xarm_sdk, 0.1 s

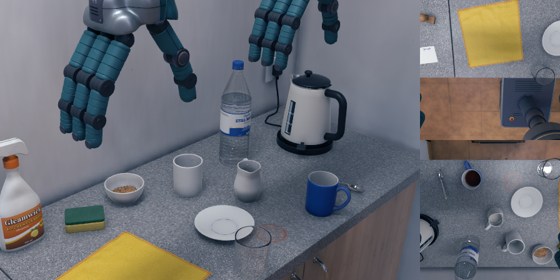R 648 -82 454, 0 0 -100, 0 100 0, 202, tips 0 -119 232, 37 116 235, 0 116 235, -37 116 235. L 645 390 438, 0 0 -100, 0 -100 0, 202, tips 0 120 232, 37 -117 234, 0 -117 234, -37 -117 234. Camera -91 957 840, 62 -64 -45, -71 -71 2
right.set_servo_cartesian([647.6, -82.1, 453.7, -179.9, -0.1, 180.0])
right.set_gripper_position(850)
right.move_thumb(0.0, -119.0, 232.1)
right.move_index(36.8, 116.3, 234.7)
right.move_middle(0.0, 116.3, 234.7)
right.move_ring(-36.8, 116.3, 234.7)
left.set_servo_cartesian([644.7, 390.4, 437.5, 179.9, 0.0, 0.0])
left.set_gripper_position(850)
left.move_thumb(0.0, 119.6, 231.8)
left.move_index(36.8, -116.9, 234.5)
left.move_middle(0.0, -116.9, 234.5)
left.move_ring(-36.8, -116.9, 234.5)

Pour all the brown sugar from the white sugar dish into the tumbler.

right.set_servo_cartesian([647.3, -81.9, 454.1, -179.9, -0.1, 180.0])
left.set_servo_cartesian([644.2, 390.7, 437.5, 179.9, 0.0, 0.0])
left.move_thumb(0.0, 118.6, 231.8)
left.move_index(36.9, -115.9, 234.5)
left.move_middle(0.0, -115.9, 234.5)
left.move_ring(-36.9, -115.9, 234.5)
